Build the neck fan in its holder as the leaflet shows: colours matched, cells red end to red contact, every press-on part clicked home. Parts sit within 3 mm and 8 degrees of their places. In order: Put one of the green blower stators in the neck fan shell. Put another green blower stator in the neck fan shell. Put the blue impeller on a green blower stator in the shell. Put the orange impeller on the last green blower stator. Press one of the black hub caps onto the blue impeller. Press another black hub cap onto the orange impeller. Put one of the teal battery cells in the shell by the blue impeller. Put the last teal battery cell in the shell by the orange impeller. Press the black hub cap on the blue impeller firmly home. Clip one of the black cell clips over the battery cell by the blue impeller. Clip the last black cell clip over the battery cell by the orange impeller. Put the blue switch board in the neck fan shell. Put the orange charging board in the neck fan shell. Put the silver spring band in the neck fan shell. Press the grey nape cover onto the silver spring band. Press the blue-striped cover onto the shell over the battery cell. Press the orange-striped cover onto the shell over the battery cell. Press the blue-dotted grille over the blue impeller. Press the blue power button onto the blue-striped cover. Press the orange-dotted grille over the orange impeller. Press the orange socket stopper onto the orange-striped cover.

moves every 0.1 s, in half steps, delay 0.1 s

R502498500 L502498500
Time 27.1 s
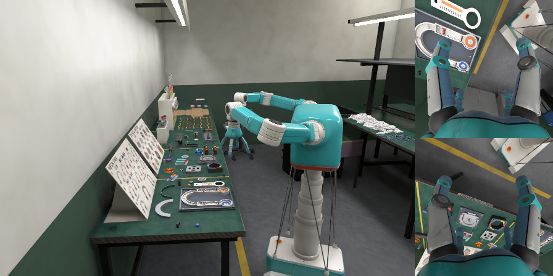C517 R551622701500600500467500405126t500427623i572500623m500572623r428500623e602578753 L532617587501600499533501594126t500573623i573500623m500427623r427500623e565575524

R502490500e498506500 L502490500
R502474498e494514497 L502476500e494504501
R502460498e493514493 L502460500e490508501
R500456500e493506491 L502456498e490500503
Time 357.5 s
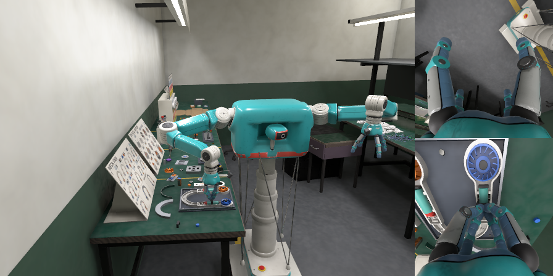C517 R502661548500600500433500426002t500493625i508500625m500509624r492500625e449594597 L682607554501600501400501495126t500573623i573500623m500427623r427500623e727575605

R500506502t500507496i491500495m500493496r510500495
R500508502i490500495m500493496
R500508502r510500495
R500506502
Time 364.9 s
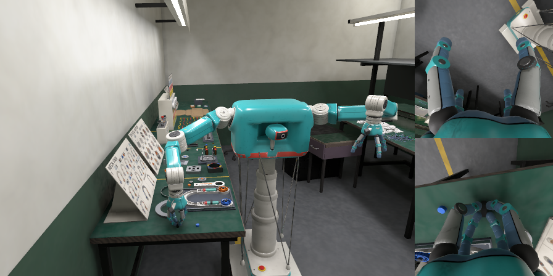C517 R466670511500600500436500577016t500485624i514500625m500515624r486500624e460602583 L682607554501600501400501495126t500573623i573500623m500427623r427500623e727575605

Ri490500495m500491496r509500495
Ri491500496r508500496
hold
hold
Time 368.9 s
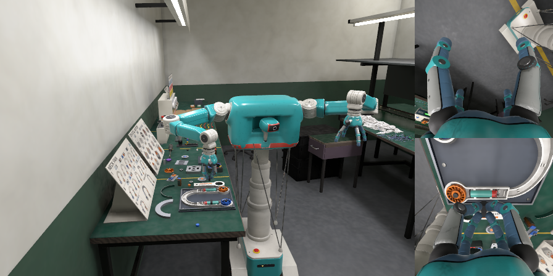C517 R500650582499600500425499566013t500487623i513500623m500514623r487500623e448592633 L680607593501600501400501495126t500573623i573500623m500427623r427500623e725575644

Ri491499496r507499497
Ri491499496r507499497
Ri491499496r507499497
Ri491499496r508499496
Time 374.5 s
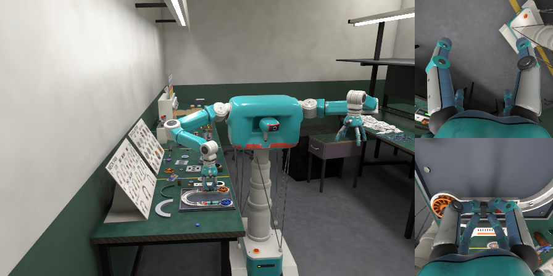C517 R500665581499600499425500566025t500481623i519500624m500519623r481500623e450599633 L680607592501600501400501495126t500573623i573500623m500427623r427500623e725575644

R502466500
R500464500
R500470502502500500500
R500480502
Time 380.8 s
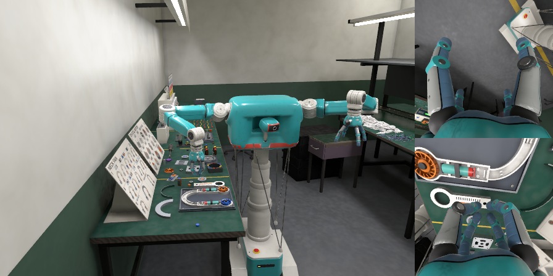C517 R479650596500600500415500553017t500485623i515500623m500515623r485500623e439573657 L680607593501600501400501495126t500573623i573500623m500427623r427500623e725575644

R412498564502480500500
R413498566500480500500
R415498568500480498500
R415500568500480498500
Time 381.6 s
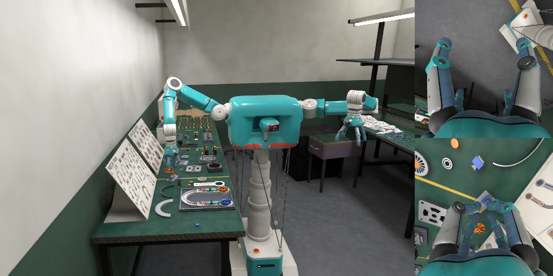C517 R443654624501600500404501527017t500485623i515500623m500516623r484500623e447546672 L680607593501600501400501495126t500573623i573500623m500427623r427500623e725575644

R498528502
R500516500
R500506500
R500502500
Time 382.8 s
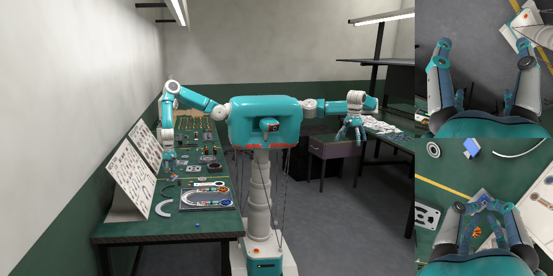C517 R443660624500600500404500527017t500485623i515500623m500516623r484500623e445549671 L680607593501600501400501495126t500573623i573500623m500427623r427500623e725575644

hold
R500506502500502500500
R498516504
R495524506500502500500
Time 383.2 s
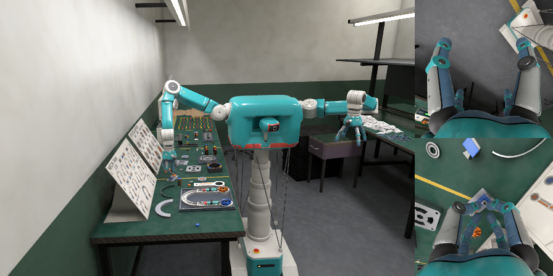C517 R443661624501600500404500527017t500485623i515500623m500516623r484500623e445551670 L680607593501600501400501495126t500573623i573500623m500427623r427500623e725575644

R494530503500504502500
R498530502
R498526502
R498518502
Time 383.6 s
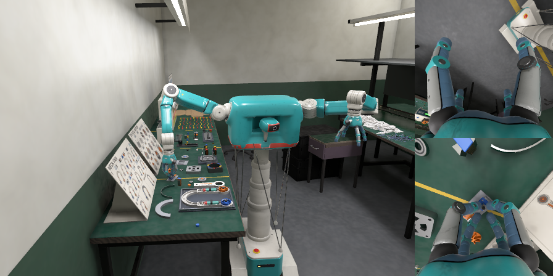C517 R442667625500600500404500529017t500485623i515500623m500516623r484500623e443556669 L680607593501600501400501495126t500573623i573500623m500427623r427500623e725575644

R500512502
R500506500
hold
hold
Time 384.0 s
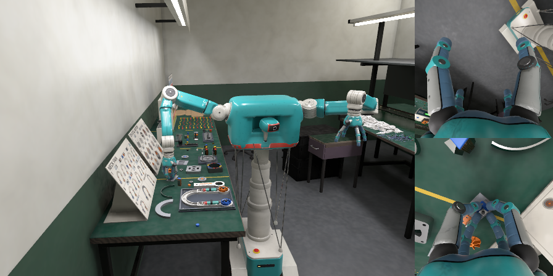C517 R442670625500600500404500529017t500485623i515500623m500516623r484500623e442557669 L680607593501600501400501495126t500573623i573500623m500427623r427500623e725575644

Rt500499500
Rt500504500i496500500m500496500r504500500
Ri495500500m500495500
Rt500505500i495500500m500495500r504500500
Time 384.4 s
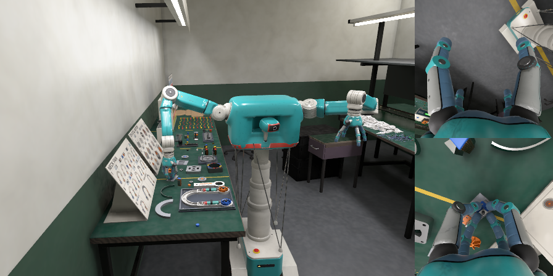C517 R442670625500600500404500529014t500487623i514500623m500514623r485500623e442557669 L680607593501600501400501495126t500573623i573500623m500427623r427500623e725575644

Rt500499500i494500500m500495500r499500500
Rt500502498i496500498m500497498r504500498
Rt500503498i496500497m500496497
R502502504r506500498
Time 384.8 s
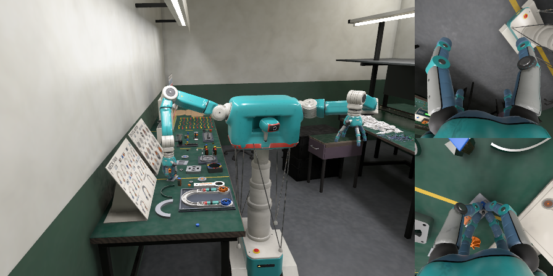C517 R442670624499600500404500529011t500487623i512500624m500512624r484500624e442557669 L680607593501600501400501495126t500573623i573500623m500427623r427500623e725575644

hold
hold
hold
hold
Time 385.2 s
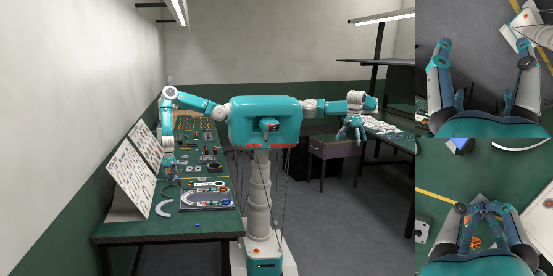C517 R442670625500600500404500529011t500487623i513500623m500512623r485500623e442557669 L680607593501600501400501495126t500573623i573500623m500427623r427500623e725575644

hold
hold
R500494502
R500480502
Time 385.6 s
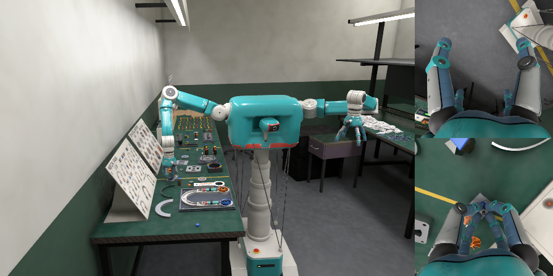C517 R442670625500600500404500529011t500487623i513500623m500512623r485500624e442557669 L680607593501600501400501495126t500573623i573500623m500427623r427500623e725575644

R502444500
R504412496m500497499
R518412476500496500500
R533432451500492498500
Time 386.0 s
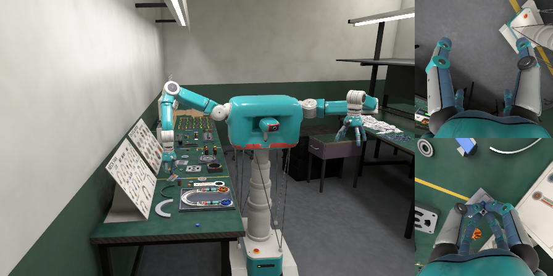C517 R442657624499600500404499529010t500488623i513500623m500511623r485500624e447547672 L680607593501600501400501495126t500573623i573500623m500427623r427500623e725575644

R545464428500490498500
R552488415500488500500
R555498411500488502500
R553498411500488502500
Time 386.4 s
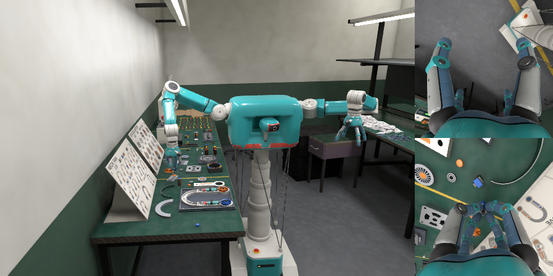C517 R453650607500600500402500521009t500488623i513500623m500511623r485500624e442558666 L680607593501600501400501495126t500573623i573500623m500427623r427500623e725575644

R555496409500488500500e482600438
R555496411498488500500
R557496409498488500500
R555498411500488500500
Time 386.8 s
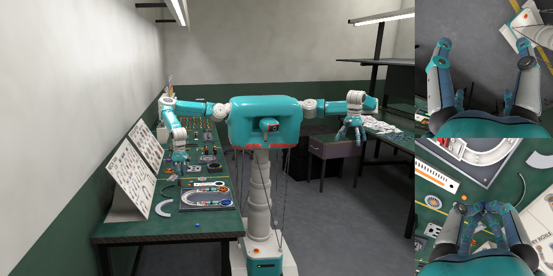C517 R465650588500600500401500513009t500488623i513500623m500511623r486500624e440578651 L680607593501600501400501495126t500573623i573500623m500427623r427500623e725575644

R555498409500488500500
R555498409498488502500
R557498411498488502500
R557498411498488500500
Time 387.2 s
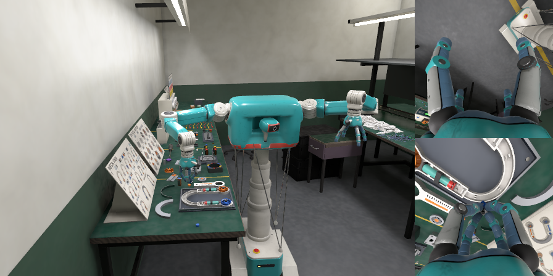C517 R478650565499600500400499503009t500488623i513500623m500511623r485500624e449591632 L680607593501600501400501495126t500573623i573500623m500427623r427500623e725575644

R555500409498488500500
R550506416498488500500
R536526443
R517544473
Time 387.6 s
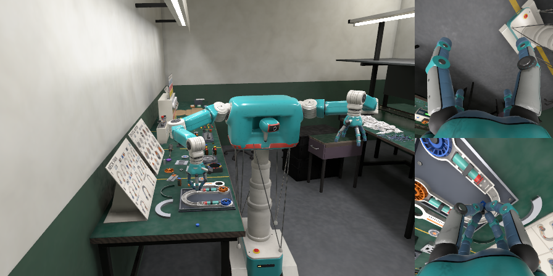C517 R489653548500600500400500495009t500488623i513500623m500511623r485500624e462597616 L680607592501600501400501495126t500573623i573500623m500427623r427500623e725575644

R505544492498498500500
R502534500
R500522502
R500512500
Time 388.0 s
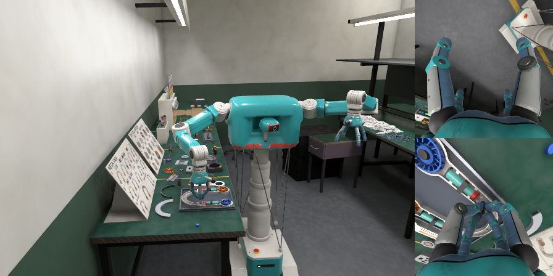C517 R489661547500600499400500494009t500488623i513500623m500511623r485500624e464600616 L680607592501600501400501495126t500573623i573500623m500427623r427500623e725575644

hold
R500500502
hold
hold
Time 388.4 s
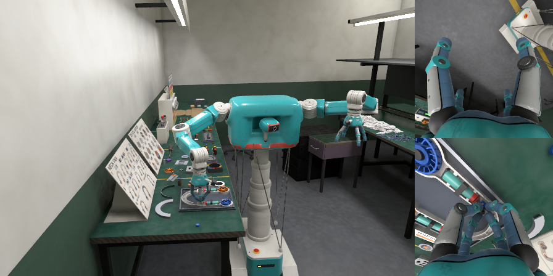C517 R489662547500600499400500494009t500488623i513500623m500511623r485500624e464601616 L680607592501600501400501495126t500573623i573500623m500427623r427500623e725575644

hold
hold
hold
R500496502
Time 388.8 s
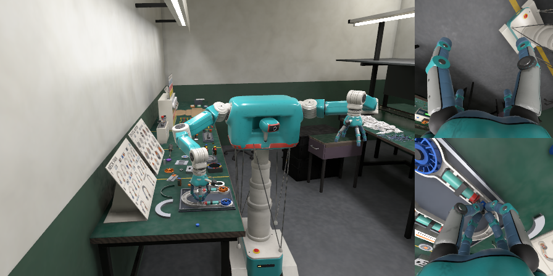C517 R489662547500600499400500494009t500488623i513500623m500511623r485500624e464601616 L680607592501600501400501495126t500573623i573500623m500427623r427500623e725575644

hold
hold
R499498506502500500500
R499498510
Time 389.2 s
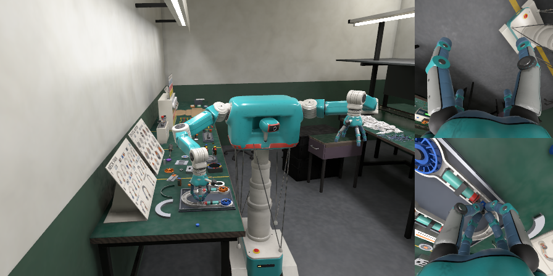C517 R489662547500600500400500494009t500488623i513500623m500511623r485500624e464601616 L680607592501600501400501495126t500573623i573500623m500427623r427500623e725575644

hold
R500500504
R500506502
R500512502
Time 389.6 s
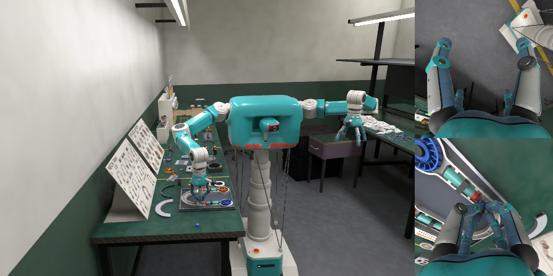C517 R489663548500600500400500494009t500488623i513500623m500511623r485500624e463601616 L680607593501600501400501495126t500573623i573500623m500427623r427500623e725575644

R500516500
R500514500
R500510502
R500506502500500502500
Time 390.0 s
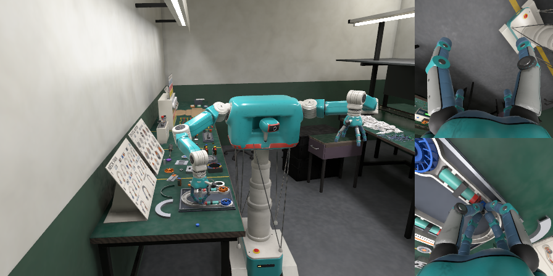C517 R489666548500600500400500494009t500488623i513500623m500511623r485500624e464603616 L680607592501600501400501495126t500573623i573500623m500427623r427500623e725575644

hold
hold
R500500502
hold
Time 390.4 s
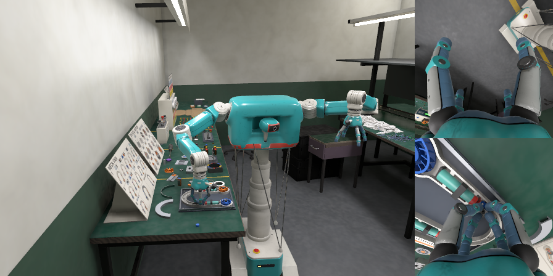C517 R489667548499600500400499494009t500489623i513500623m500511623r486500624e464603616 L680607593501600501400501495126t500573623i573500623m500427623r427500623e725575644

hold
hold
Ri496500498m500499499r504500498
R500498502t500499500i499500499m500501500r502500499
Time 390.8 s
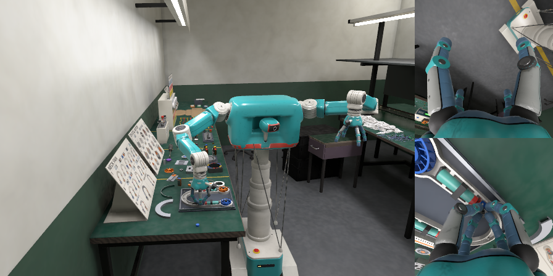C517 R489667548499600500400499494009t500489623i513500623m500511622r486500624e464603616 L680607593501600501400501495126t500573623i573500623m500427623r427500623e725575644

Rt500497501i502500500m500504501r499500500
Rt500496501i503500500m500504501
Rm500505501r499500499
R500498500t500496500m500505501
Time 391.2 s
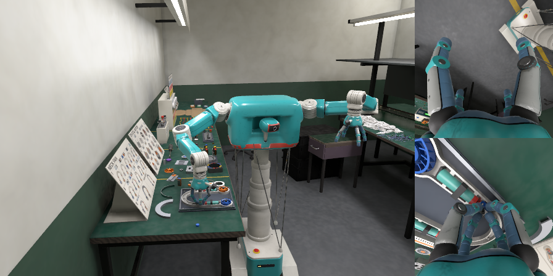C517 R489667548499600500400499494012t500487623i514500623m500513622r485500624e464603616 L680607593501600501400501495126t500573623i573500623m500427623r427500623e725575644

R500496500t500495501m500505501
R502492500m500501500
R502484502
R502476502t500496501
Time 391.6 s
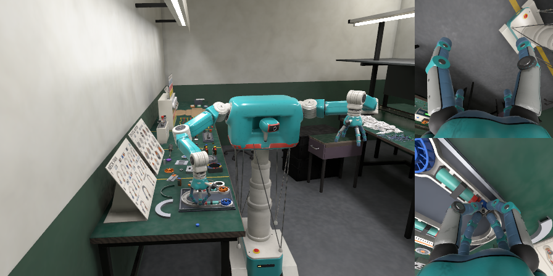C517 R489666548499600500400499494019t500484623i516500623m500517623r485500623e464602616 L680607592501600501400501495126t500573623i573500623m500427623r427500623e725575644

R500470502t500498501m500499500
R500464500t500501500
R500466500t500502500
R500472502500500498500
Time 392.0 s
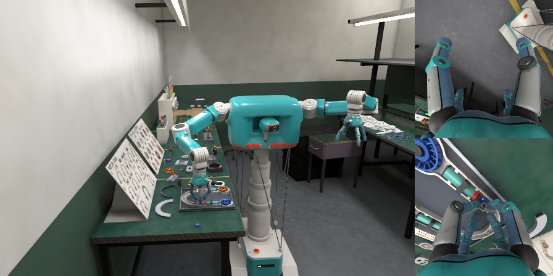C517 R489660548499600500400499494020t500483624i516500623m500516623r485500623e463599616 L680607592501600501400501495126t500573623i573500623m500427623r427500623e725575644

R500480502t500501500
R500488502
R500492502
hold
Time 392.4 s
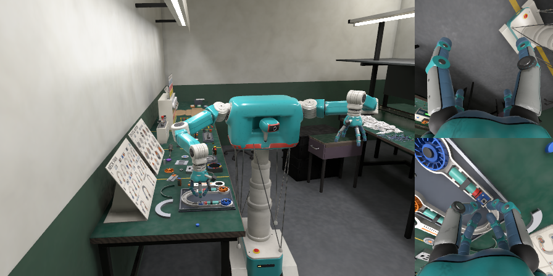C517 R489657548500600500400500494018t500484623i516500623m500516623r485500623e463598616 L680607592501600501400501495126t500573623i573500623m500427623r427500623e725575644

hold
hold
hold
R500476504t500499500i501500500m500501500r498500501
R495456510500504500500
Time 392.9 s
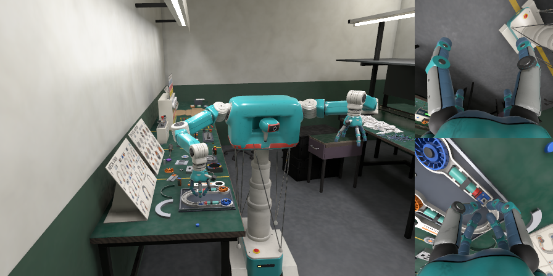C517 R489656549500600500400500494018t500484623i516500623m500516623r484500623e462598616 L680607592501600501400501495126t500573623i573500623m500427623r427500623e725575644

R478460536500526500500
R461480567500548500500r499500500
R450492584500562500500
R447494587500564500500
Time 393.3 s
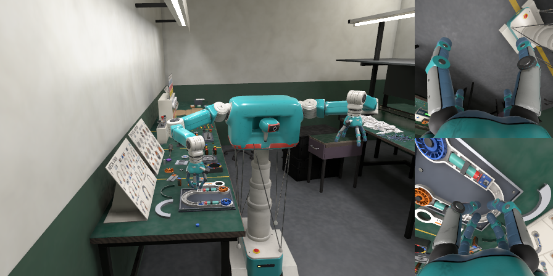C517 R482650560500600500403500524020t500483623i517500623m500517623r483500623e452593627 L680607593501600501400501495126t500573623i573500623m500427623r427500623e725575644

R449496588502566500500
R449498590502566500500
R449498588500566500500
R449498588500566500500
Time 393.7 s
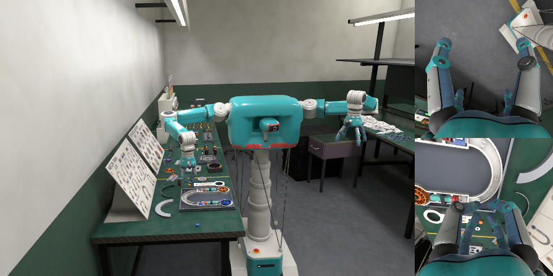C517 R470650581499600500430500572020t500483623i517500623m500517623r483500623e442585645 L680607593501600501400501495126t500573623i573500623m500427623r427500623e725575644

R449498588500566500500
R449498588502566500500
R450498586500566498500
R447498587500566498500
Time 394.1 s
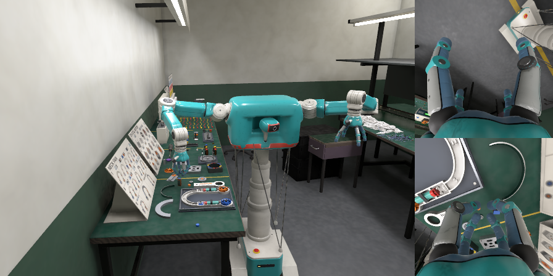C517 R460650598500600500467500594020t500483623i517500623m500517623r483500623e440567662 L680607593501600501400501495126t500573623i573500623m500427623r427500623e725575644

R447496587500566500500
R452496584500564500500
R459498568500552500500
R469498549500538500500
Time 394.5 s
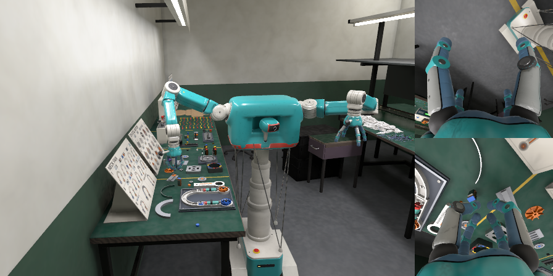C517 R450650615500600499511501599020t500483623i517500623m500517623r483500623e446548670 L680607593501600501400501495126t500573623i573500623m500427623r427500623e725575644

R481498530502522500500
R491498515502510500500
hold
hold
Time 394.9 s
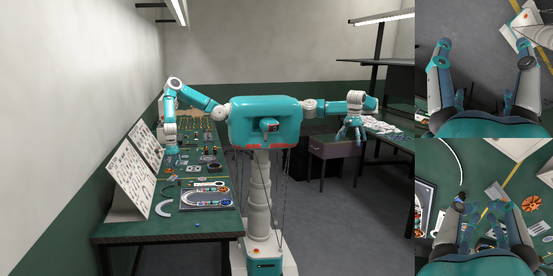C517 R447650619500600500522500598020t500483623i517500623m500517623r483500623e448545671 L680607593501600501400501495126t500573623i573500623m500427623r427500623e725575644

R500498502500500500500
hold
B499500500
B490500500
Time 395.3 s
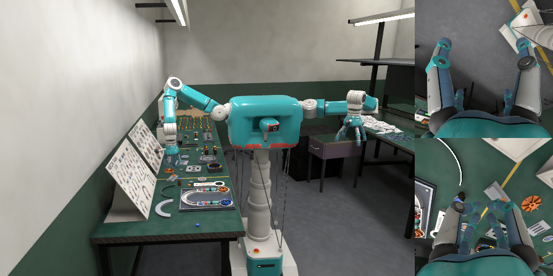C517 R447650619500600500522500598020t500483623i517500623m500517623r483500623e448545672 L680607593501600501400501495126t500573623i573500623m500427623r427500623e725575644

B476500501
B465500500
B463500499
B471500499
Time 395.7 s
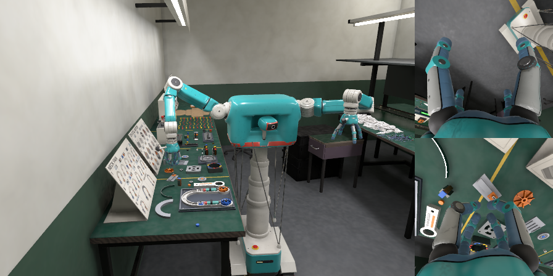C517 R446650633499600500522500598020t500483623i517500623m500517623r483500623e447545684 L679606607501600500400501495126t500573623i573500623m500427623r427500623e724575657

hold
hold
hold
hold
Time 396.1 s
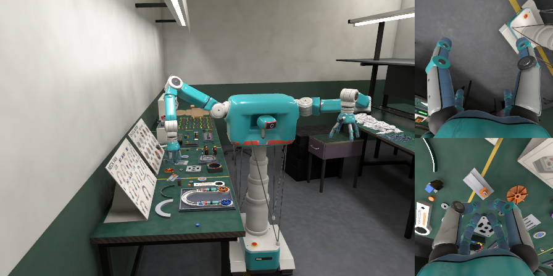C517 R446650635500600501521500598020t500483623i517500623m500517623r483500623e447545688 L679607609501600501400501495126t500573623i573500623m500427623r427500623e724575661

hold
hold
hold
hold
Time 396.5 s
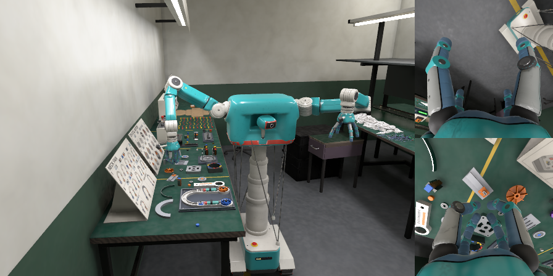C517 R446650635500600500522500598020t500483623i517500623m500517623r483500623e447545688 L679607609501600501400501495126t500573623i573500623m500427623r427500623e724575661

hold
hold
R496512500500506500500
R492526501500512500500
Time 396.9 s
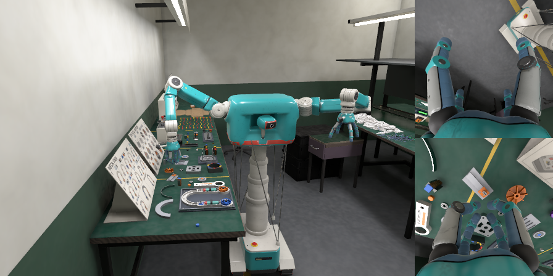C517 R446652635500600500525500597020t500483623i517500623m500517623r483500623e447546687 L679607609501600501400501495126t500573623i573500623m500427623r427500623e724575661

R494532501500510500500
R496530502500506500500
R498522502
R500514502
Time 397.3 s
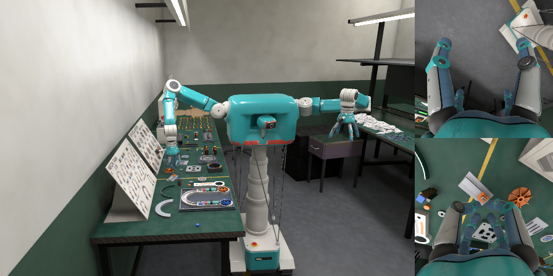C517 R445658636500600501528500596020t500483623i517500623m500517623r483500623e444551686 L679607609501600501400501495126t500573623i573500623m500427623r427500623e724575661

R500506500
R500502500
hold
hold
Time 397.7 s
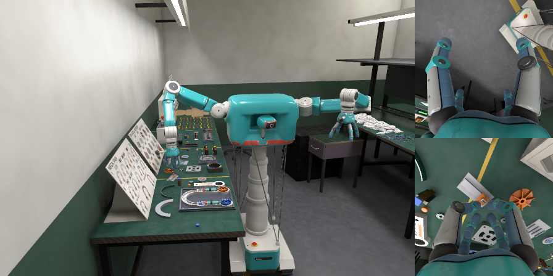C517 R445659635500600500528500596020t500483623i517500623m500517623r483500623e444552685 L679607609501600501400501495126t500573623i573500623m500427623r427500623e724575661

hold
R500506502498500500500
R500514502
R500524502
